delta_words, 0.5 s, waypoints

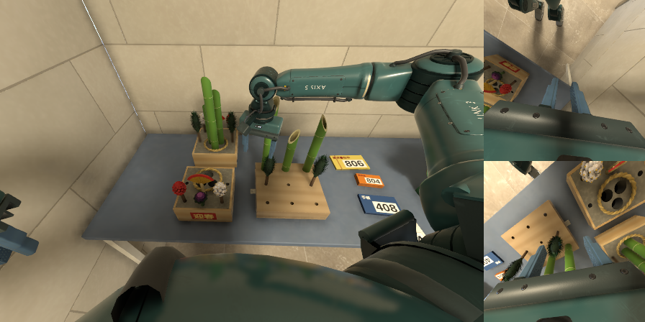R 52 380 414, 0 100 0, -93 0 36, 72. L -350 292 91, 1 100 0, -93 1 -37, 24. Base. Head -22 46. Camera 637, 0 72 70, 100 0 0

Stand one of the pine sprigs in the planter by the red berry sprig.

R right 49 down 4 away 21 ccw 17 L right 0 B500500500
